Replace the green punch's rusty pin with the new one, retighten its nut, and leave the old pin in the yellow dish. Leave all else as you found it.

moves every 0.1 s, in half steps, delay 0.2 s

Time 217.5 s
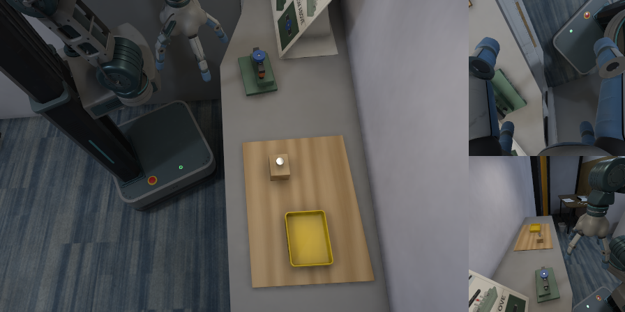C566 R465656397500600500456500590160t500407658i593500658m500593658r407500658e394601394

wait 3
Re498494513
Re499492527
Re498490531
R500502500e497486519
Re497480507
Re496476501
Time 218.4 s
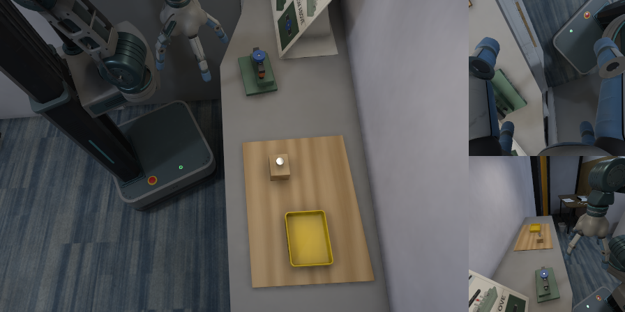C566 R465656397500600500456500590160t500407658i593500658m500593658r407500658e394599398

Re498474500
Re498474498
Re498476498
R500498500e498478498
Re500480500
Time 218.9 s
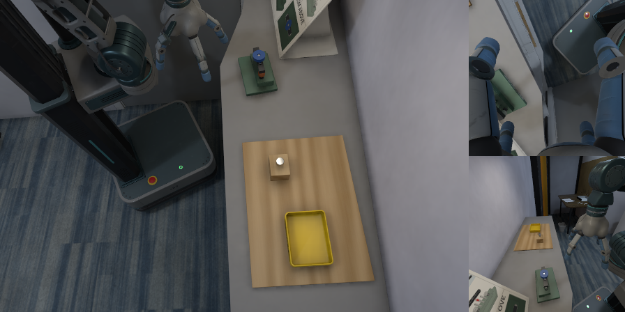C566 R465656397500600500456500590160t500407658i593500658m500593658r407500658e393593399

hold
Re500488500
hold
hold
hold
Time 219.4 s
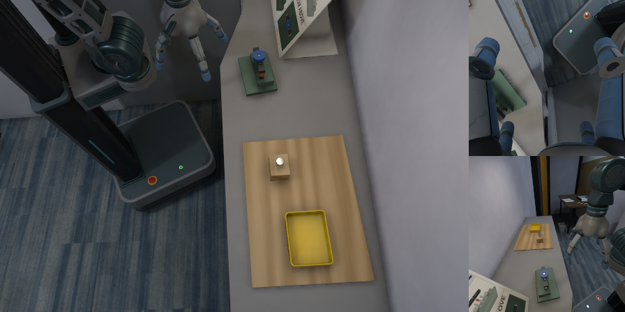C566 R465656397500600500456500590160t500407658i593500658m500593658r407500658e393589399

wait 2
R500498502
B500500499
hold
B500500498
R500500502 B500500497
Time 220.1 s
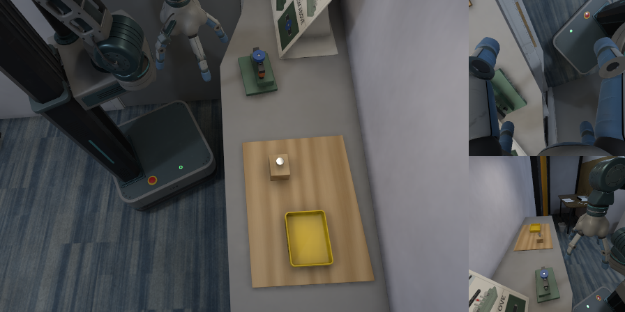C566 R465656397500600500456500590160t500407658i593500658m500593658r407500658e393588399

R500500502500498500500 B500500496
R501500504 B500500495
B500500495
R501500504 B500500495
R501500506500498500500 B500500494
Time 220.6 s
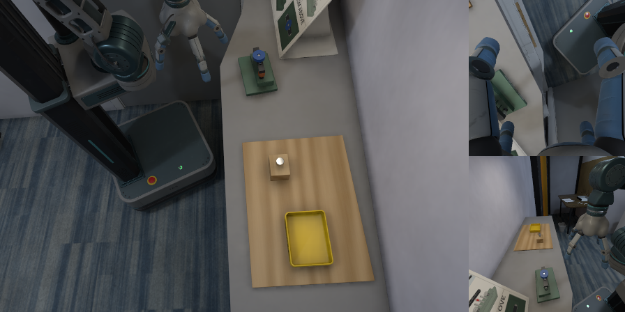C566 R465656397500600500456500590160t500407658i593500658m500593658r407500658e393588398

R502500508 B500500493
R504500507500498500500 B500500493
R504500507500496500500 B500500493
R502500510 B500500492
R502500510500496500500 B500500491
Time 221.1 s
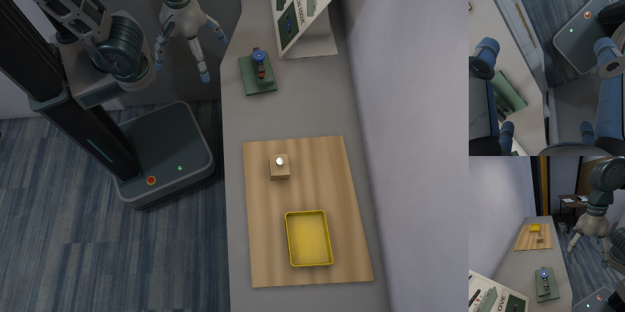C566 R465656396500600500457500590160t500407658i593500658m500593658r407500658e393588398

R502500510 B500500491
R505500511500496500500 B500500491
R503500514500496500500 B500500490
R503500514500496500500 B500500489
R503500512500496500500 B500500489
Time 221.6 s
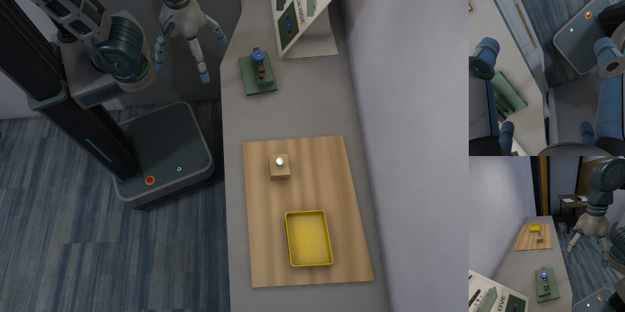C566 R465656396500600500457500590160t500407658i593500658m500593658r407500658e393588397

R503500512500496500500 B500500488
R504500513500496500500 B500500488
R505500515500494500500 B500500487
R505500515500494500500 B500500487
R505498515502494499500 B500500486
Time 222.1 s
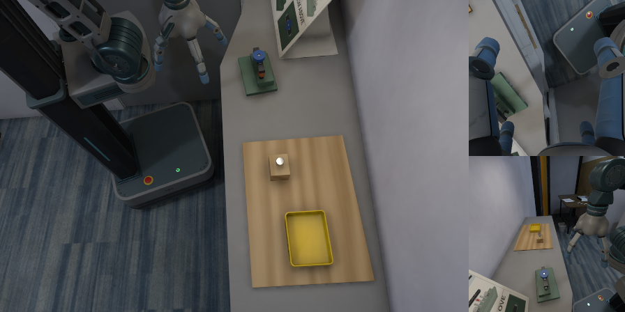C566 R465656395500600500457500591160t500407658i593500658m500593658r407500658e392589396

R506498517 B500500486
R506500517500496500500 B500500485
R507500519500494500500 B500500485
R507500519500492500500 B500500484
R505500519500492500500 B500500484
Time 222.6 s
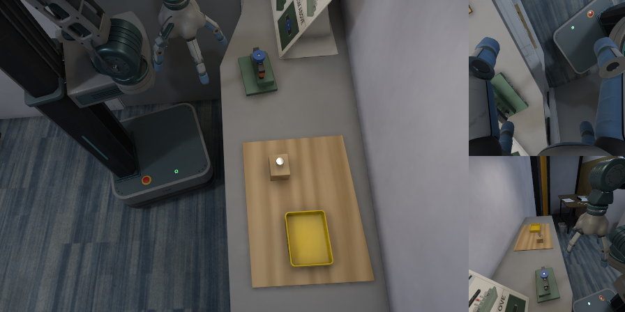C566 R464656395500600500458500591160t500407658i593500658m500593658r407500658e392589395

R505500519500494500500 B500500483
R506500521500494500500 B500500483
R507500521500494500500 B500500482
R507500521500492500500 B500500482
R507500521500492500500 B500500482
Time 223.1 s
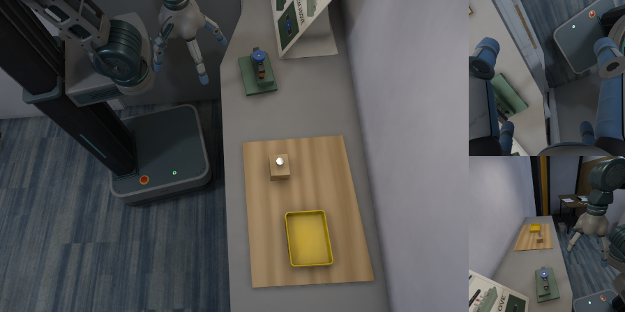C566 R464656395500600500458500591160t500407658i593500658m500593658r407500658e392589393

R508500523500492500500 B500500481
R507500523500492500500 B500500481
R507500523502492499500 B500500480
R506500524502492499500 B500500480
R507500526500492500500 B500500480
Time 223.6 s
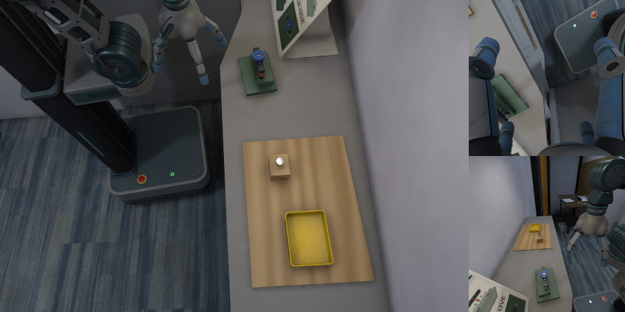C566 R464656394500600499458501591160t500407658i593500658m500593658r407500658e392589391

R508500526500492500500 B500500480
R508500525501492502500 B500500479
R508500525500492500500 B500500478
R510500527500492500500 B500500478
R509500528500490500500 B500500478
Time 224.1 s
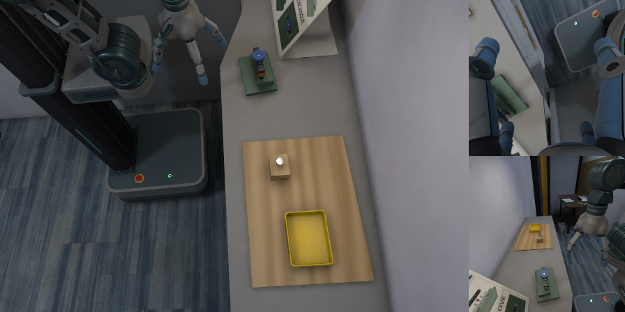C566 R464656394500600500459500591160t500407658i593500658m500593658r407500658e392588389

R509500528500490500500 B500500478
R510500527500490500500 B500500478
R509500528502492499500 B500500477
R509500528502492499500 B500500477
R508498527500490500500 B500500477
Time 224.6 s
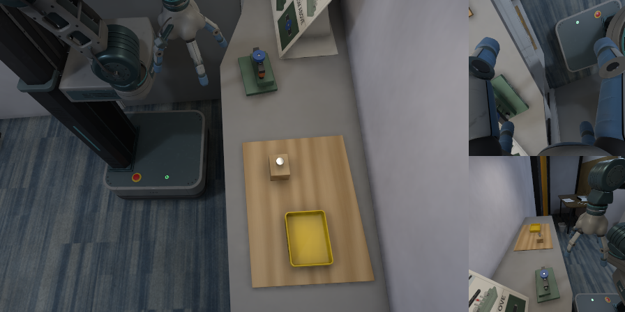C566 R464656394500600499459501591160t500407658i593500658m500593658r407500658e393588387

R510498528501490502500 B500500477
R509500529501490502500 B500500476
R509500529500490500500 B500500476
R509500530500490500500 B500500476
R510500531500490500500 B500500476
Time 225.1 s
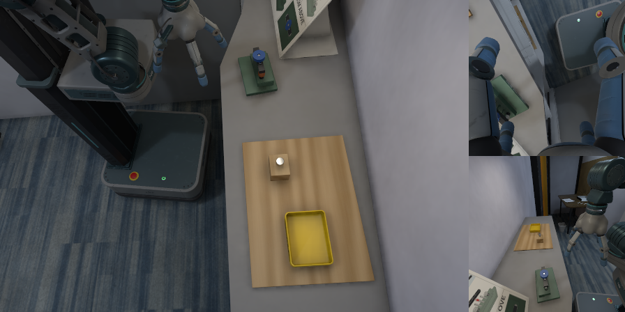C566 R464656394500600500459500591160t500407658i593500658m500593658r407500658e393588385

R510500530500490500500 B500500476
R510500530501490499500 B500500475
R509500531501490499500 B500500475
R510500531500490500500 B500500475
R509500532500488500500 B500500475
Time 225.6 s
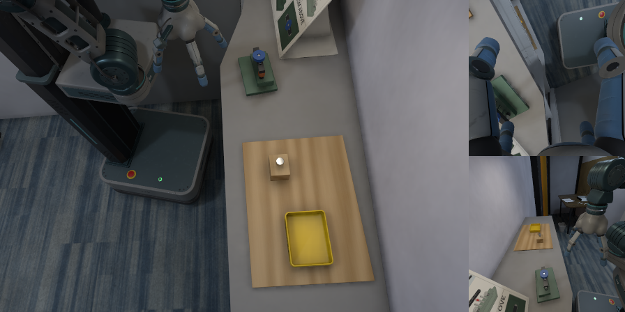C566 R464656394500600500460500591160t500407658i593500658m500593658r407500658e393588383

R510500532500488500500 B500500475
R509500530500490500500 B500500475
R511500531500490500500 B500500475
R511500533502490501500 B500500475
R510500531502490501500 B500500475
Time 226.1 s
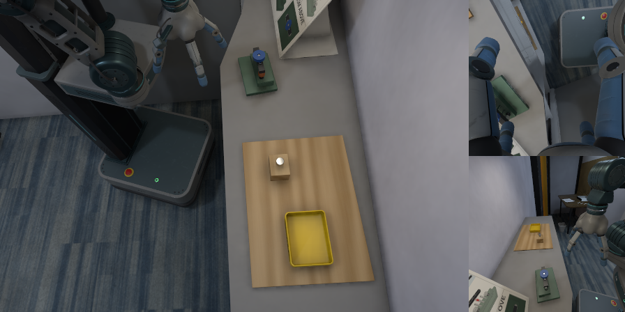C566 R464656394500600499459501591160t500407658i593500658m500593658r407500658e393588380

R510500531500490500500 B500500475
R511500531501488498500 B500500475
R510500532501488498500 B500500475
R509500531500490500500 B500500475
R510500531500490500500 B500500475
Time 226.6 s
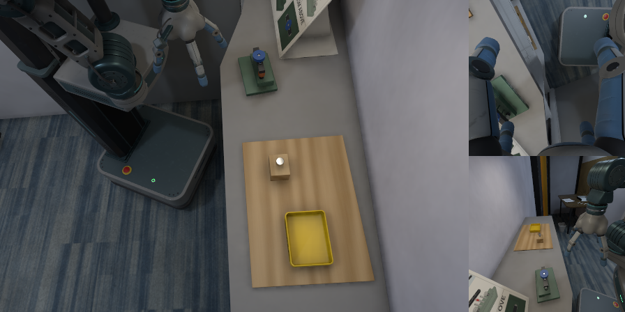C566 R464656394500600500459500591160t500407658i593500658m500593658r407500658e394587378

R512500532500490500500 B500500475
R511500531500490500500 B500500475
R511500532502490501500 B500500475
R510500531502490501500 B500500475
R510500531500488500500 B500500475
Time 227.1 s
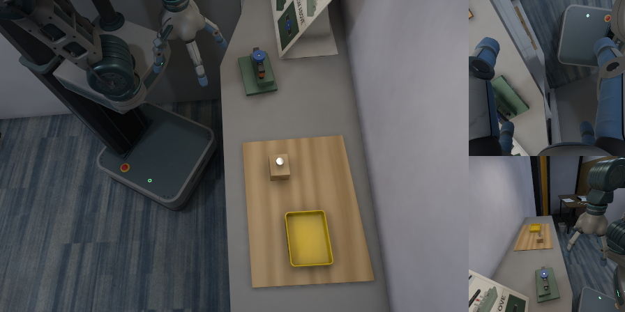C566 R464656394500600499459500591160t500407658i593500658m500593658r407500658e394587376

R511500531501488498500 B500500475
R509500532501490498500 B500500475
R509498531500490500500 B500500476
R510500531500490500500 B500500476
R511500531500490500500 B500500476
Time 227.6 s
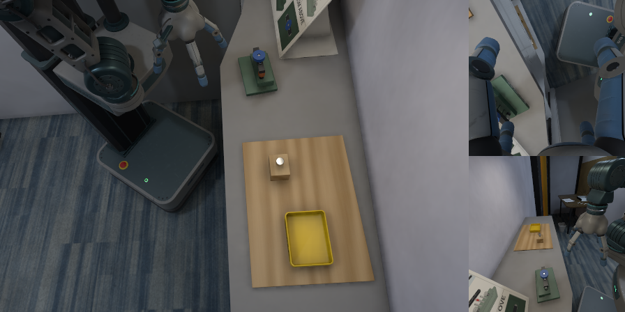C566 R464656394500600500459500591160t500407658i593500658m500593658r407500658e394586375

R509500530500490500500 B500500476
R510500530502490501500 B500500477
R510500530502490501500 B500500477
R509500529500490500500 B500500477
R507500529500490500500 B500500477
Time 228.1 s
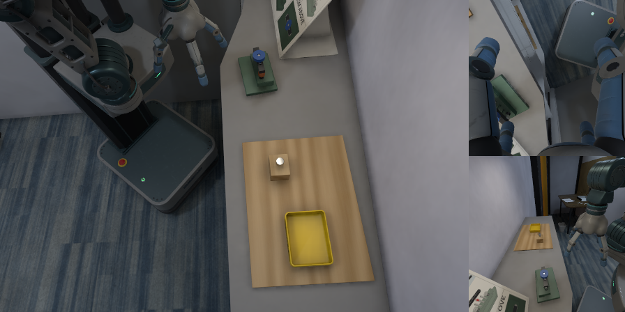C566 R464656394500600500459500591160t500407658i593500658m500593658r407500658e395585374

R508500530500490500500 B500500477
R508500528500490500500 B500500477
R511500528500490500500 B500500478
R509500528500490500500 B500500478
R508500529502490500500 B500500478
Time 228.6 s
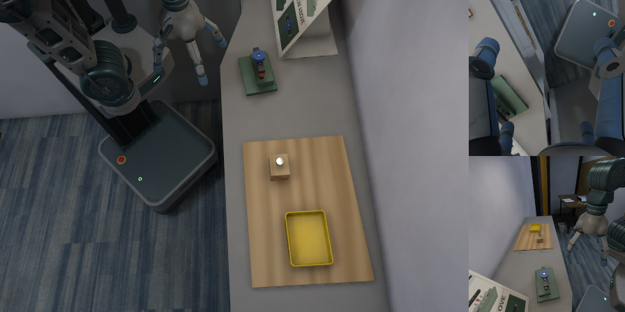C566 R464656394500600499459500591160t500407658i593500658m500593658r407500658e396585373

R508500527502492500500 B500500479
R509500527500492500500 B500500480
R509500527500490498500 B500500480
R508498527500490498500 B500500479
R508498525500492500500 B500500480
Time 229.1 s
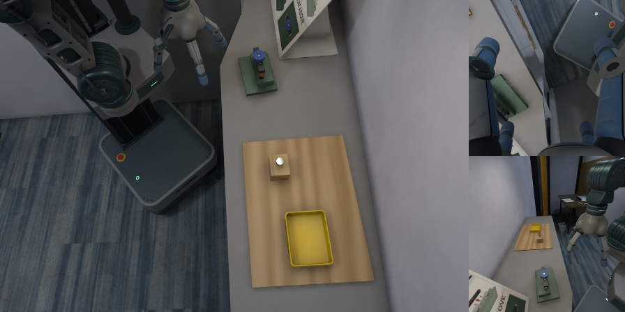C566 R464656395500600500459500591160t500407658i593500658m500593658r407500658e396585372

R509500526500492500500 B500500481
R509502526500492500500 B500500481
R507500524500492500500 B500500481
R508500522502492500500 B500500482
R506500524502492500500 B500500482
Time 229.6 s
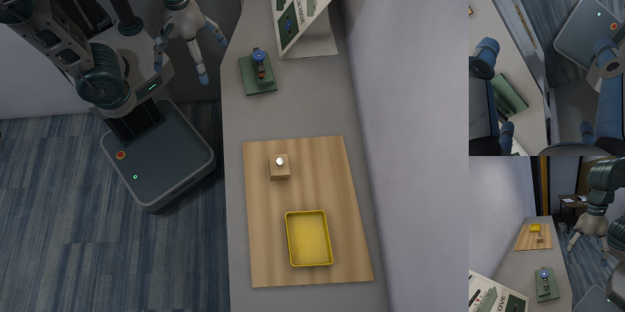C566 R464656395500600499458501591160t500407658i593500658m500593658r407500658e396584371

R506500524500492500500 B500500482
R507500522500492500500 B500500483
R507500522500492500500 B500500484
R507500522500492500500 B500500484
R506500522500494500500 B500500484
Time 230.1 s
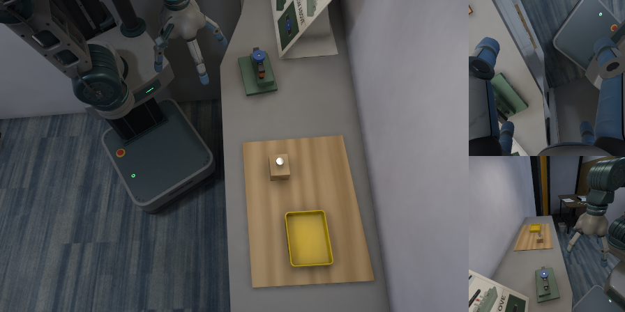C566 R465656395500600500458500591160t500407658i593500658m500593658r407500658e397584371

R506500522500494500500 B500500485
R506500520500494500500 B500500485
R506500519500494500500 B500500486
R506500519502494500500 B500500486
R506498517502494500500 B500500487
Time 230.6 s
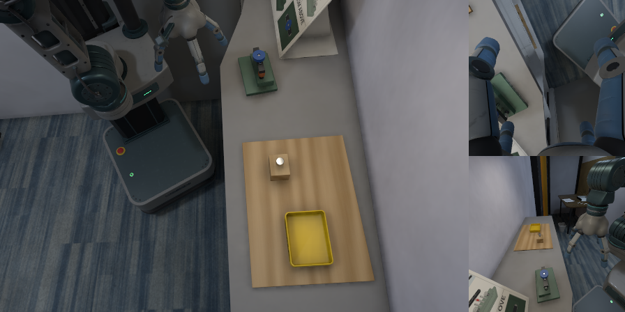C566 R465656395500600499458500591160t500407658i593500658m500593658r407500658e397584371

R504498516500494500500 B500500487
R504500516500494500500 B500500488
R505500517500494500500 B500500489
R505500515500494500500 B500500489
R505500515500494500500 B500500489
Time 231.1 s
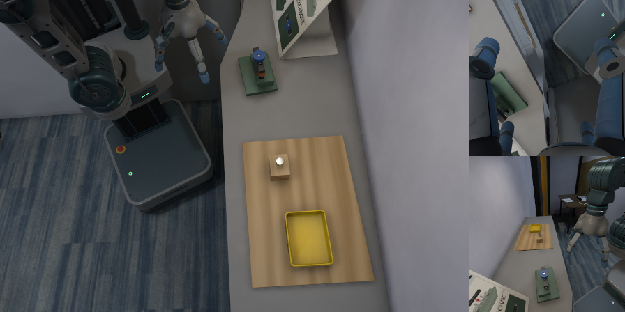C566 R465656396500600500457500590160t500407658i593500658m500593658r407500658e397584371

R505500513 B500500490
R503500514500496500500 B500500491
R503500514500496500500 B500500491
R504500511500496500500 B500500491
R504500509500496500500 B500500492
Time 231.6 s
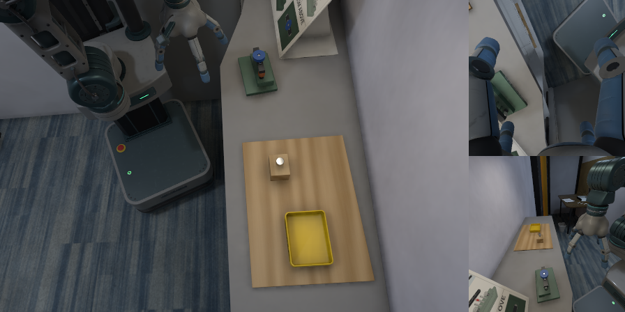C566 R465656396500600500457500590160t500407658i593500658m500593658r407500658e398584371

R502500510500496500500 B500500493
R503500512500496500500 B500500494
R503500512 B500500494
R502500508500498500500 B500500494
R501500506500498500500 B500500495
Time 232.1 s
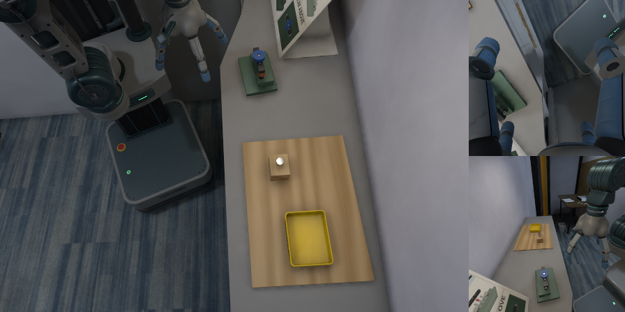C566 R465656397500600500456500590160t500407658i593500658m500593658r407500658e398583371

R501500506500496500500 B500500496
R502500508 B500500497
R502500506 B500500497
R501500504 B500500497
R501500504502498499500
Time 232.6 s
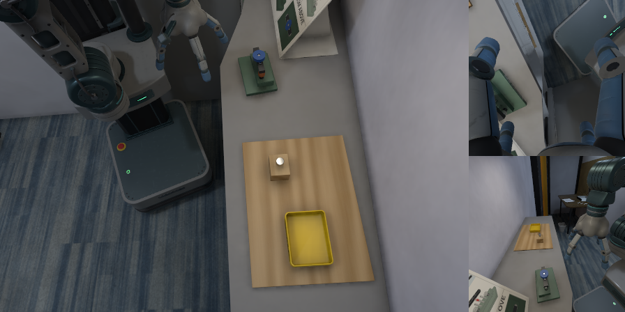C566 R465656397500600500456500590160t500407658i593500658m500593658r407500658e398583371

R501500504 B500500499
R501500502
hold
R498498501 B501500499
R497498503 B502500499
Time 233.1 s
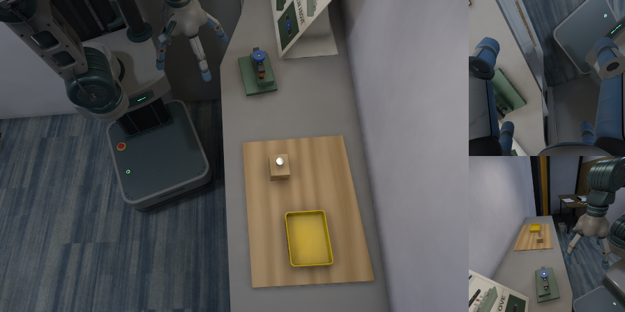C566 R465656397500600500455500590160t500407658i593500658m500593658r407500658e398583371

R498500507 B503500498
R499502511 B504500497
R497500511 B505500496
R496500514500498500500 B506500496
R496500516 B507500495
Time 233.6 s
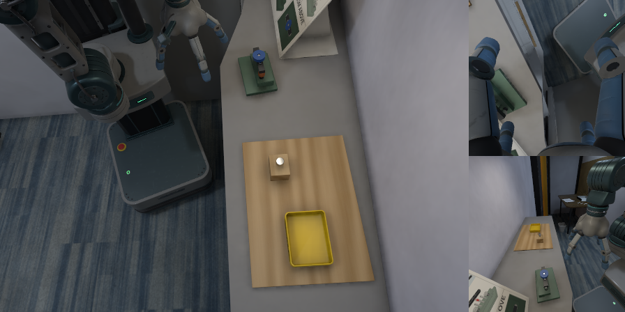C566 R465656397500600500456500590160t500407658i593500658m500593658r407500658e399583369

R495500520 B507500494
R494500523500498500500 B508500493
R495500526 B510500493
R495500526500498500500 B511500493
R494500529500496500500 B511500492
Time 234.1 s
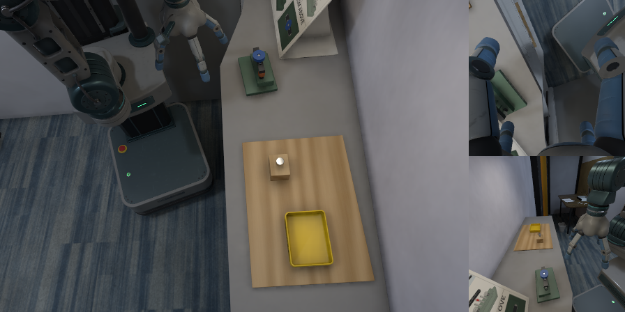C566 R465656397500600500457500590160t500407658i593500658m500593658r407500658e400583366

R492500534500496500500 B511500491
R494500533500496500500 B512500491
R495500535 B514500490
R494498538501496502500 B514500490
R493500541 B514500489
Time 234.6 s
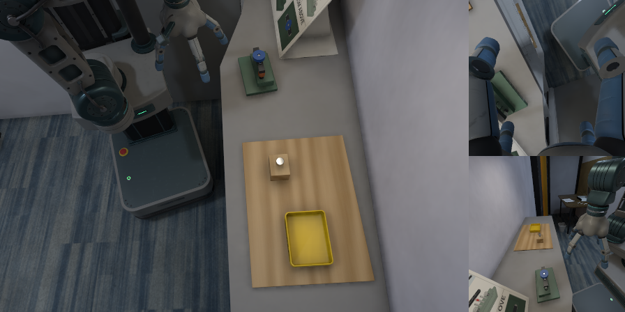C566 R465656396500600499457501590160t500407658i593500658m500593658r407500658e403583360

R492500543500496500500 B515500489
R492500543502496499500 B516500489
R493500543502494499500 B516500489
R492500546500494500500 B516500488
R492500546500496500500 B516500488
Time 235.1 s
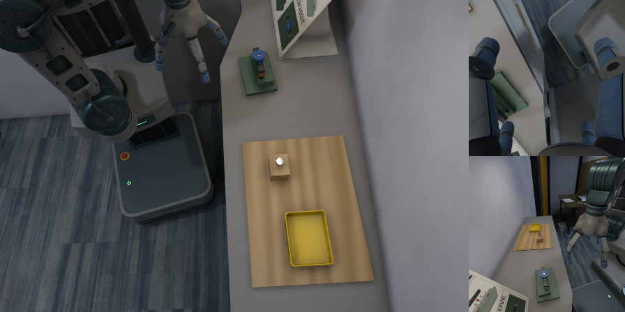C566 R465656396500600500458500591160t500407658i593500658m500593658r407500658e408583353

R493500546500496500500 B517500488
R491500547500494500500 B517500487
R492500547501494502500 B517500487
R492500547503496501500 B517500487
R491500548502494499500 B517500488
